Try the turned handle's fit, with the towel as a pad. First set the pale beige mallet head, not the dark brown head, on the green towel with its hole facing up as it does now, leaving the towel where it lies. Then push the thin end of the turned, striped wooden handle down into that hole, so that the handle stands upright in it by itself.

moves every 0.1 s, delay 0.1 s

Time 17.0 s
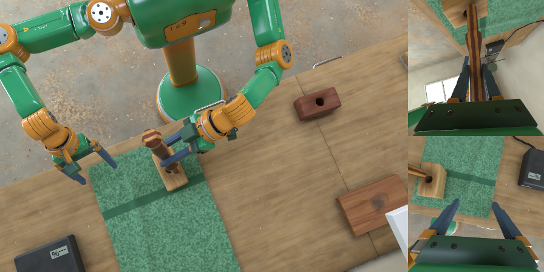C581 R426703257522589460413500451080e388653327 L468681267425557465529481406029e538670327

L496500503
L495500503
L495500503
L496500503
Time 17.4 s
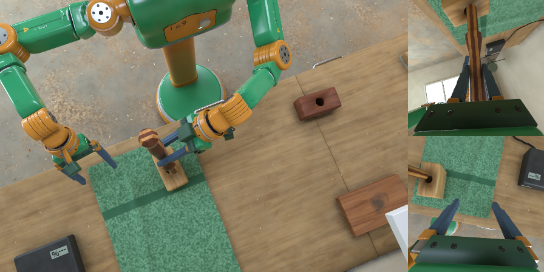C581 R426703257522589460413500451080e388653327 L466681267425557465529481406029e537670327

L496500503
L495500503
L497501502
L499503502
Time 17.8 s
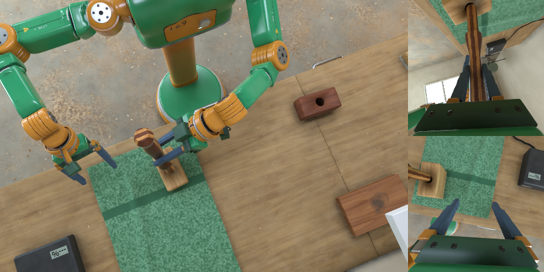C581 R426703257522589460413500451080e388653327 L464682268425557465529481406029e536670326

L500503504
L500502506
L499502506
L500503504501500501500
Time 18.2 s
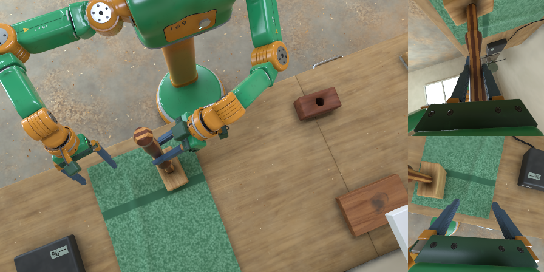C581 R426703257522589460413500451080e388653327 L463683269425556465529481406029e536672327

L501504501502500501500
L502503499503500501500
L502502499504500501500
L503501499503500502500
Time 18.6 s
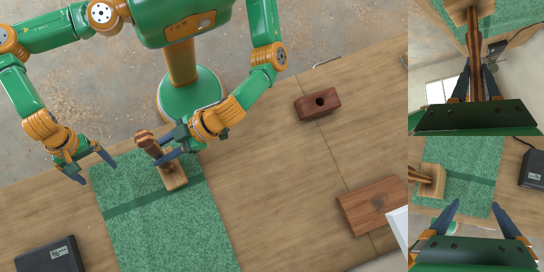C581 R426703257522589460413500451080e388652327 L463685268425557467529483406029e536672327

L503502499503500502500
L503502498504500502500
L503502498504500501500
L502502498503500501500
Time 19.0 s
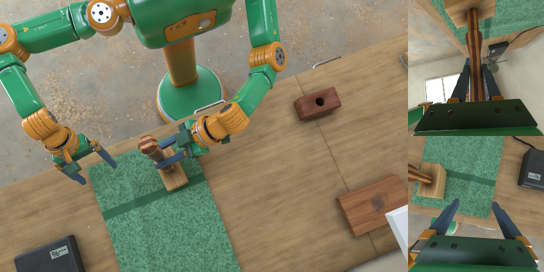C581 R426703257522589460413500451080e388652327 L464686266423556470529488405029e535672326

L503502498503500501500
L503502499503500502500
L503502499502500502500
L503502499503500501500
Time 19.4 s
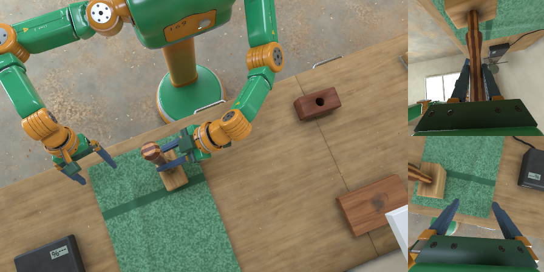C581 R426703257522589460413500451080e388652327 L465687264422556472529493405029e533670326

L503502499503500501500
L502504499502499501500
L502504500502499501500
L502504500502500501500
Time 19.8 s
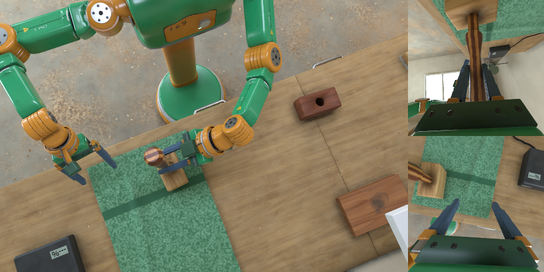C581 R426703257522589460413500451080e388652327 L466688263421555474529497404029e532669325

L502503500502500501500
L502504499502500501500
L502504500
L502504502
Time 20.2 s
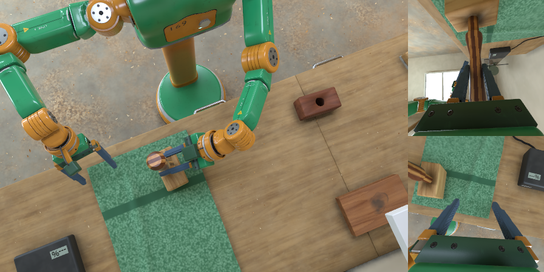C581 R426703257522589460413500451080e388652327 L466691262420555476529501404029e530668325

L502505503
L501505503
L501505502
L501505502
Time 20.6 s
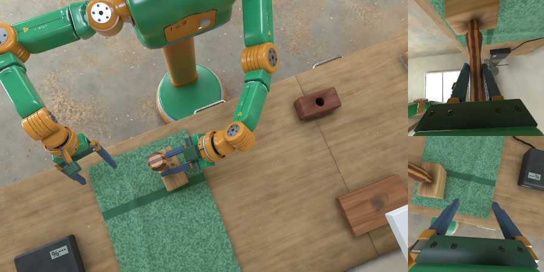C581 R426703257522589460413500451080e388652327 L466693262420555476529500404029e530669325

L501505503
L500505503
L501505503
L501505503
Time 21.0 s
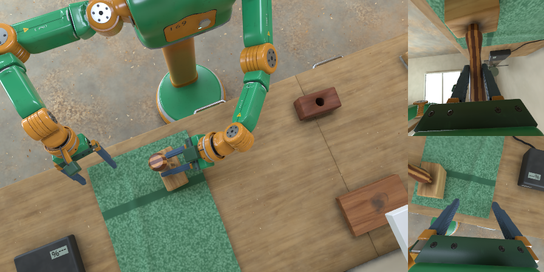C581 R426703257522589460413500451080e388652327 L466696262420555476529501404029e529670325

L501505502
L501505502
L501504503
L500505503
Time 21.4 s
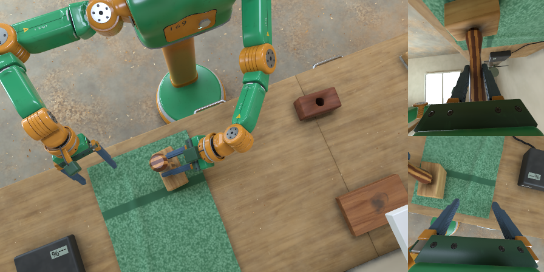C581 R426703257522589460413500451080e388652327 L466698262420555476529501404029e529671325

L501506503
L501499502500500500500
hold
hold
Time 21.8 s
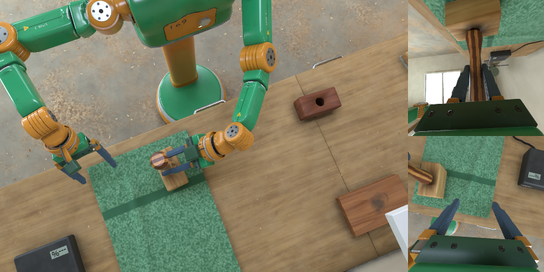C581 R426703257522589460413500451080e389653326 L466698262420554476529500404029e529672326

hold
hold
hold
L501501502500500500521
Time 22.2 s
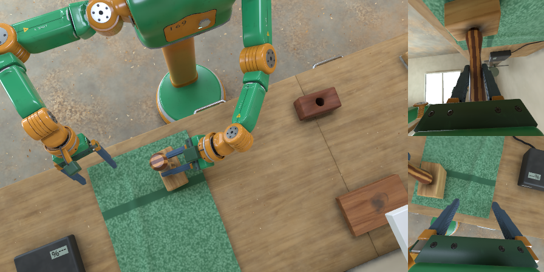C581 R426703257522589460413500451080e388653327 L466698262420554476529500404029e529672326

L501501501501500500500
hold
hold
L501499503500500500512
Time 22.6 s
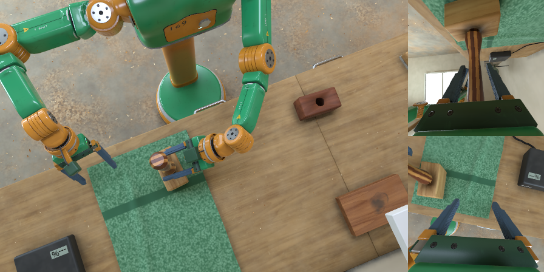C581 R426703257522589460413500451080e388653327 L466698261420554476529501404050e528671325

L505497505
L511494506499500500505
L519490508
L525487509500500500507
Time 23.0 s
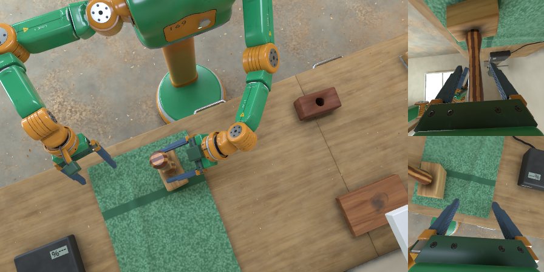C581 R426703257522589460413500451080e388653327 L469697263420555476529500404067e531672326

L531484511
L534482512500500500504
L533482512
L528485510
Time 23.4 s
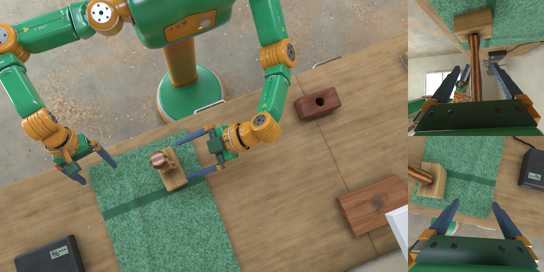C581 R426703257522589460413500451080e388653327 L482690266420555475530500405078e542673329

L520489508
L514492506
L508495504
hold
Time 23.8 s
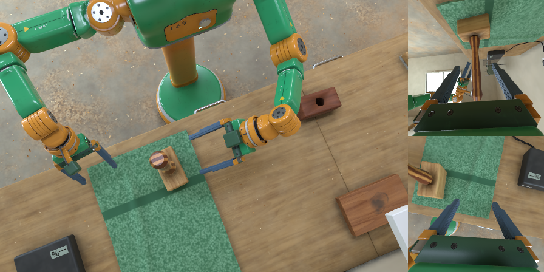C581 R426703257522589460413500451080e388653327 L490686269420555476530500404078e548672331

hold
hold
hold
hold
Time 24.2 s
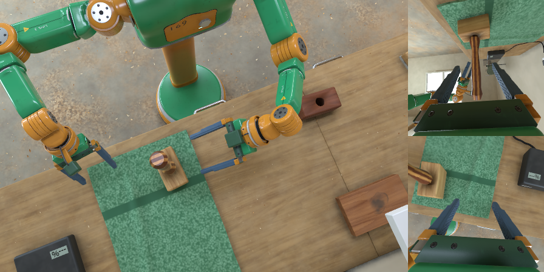C581 R426703257522589460413500451080e388653327 L490686269420555476529501404078e548672331

hold
hold
hold
hold
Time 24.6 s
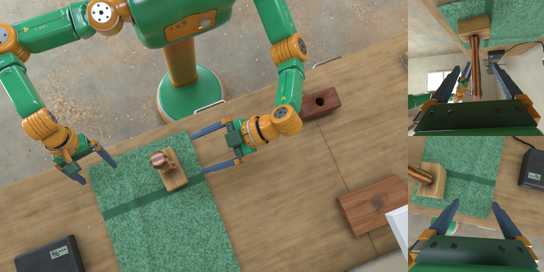C581 R426703257522589460413500451080e388653327 L490686269420555476529501404078e548671331

done
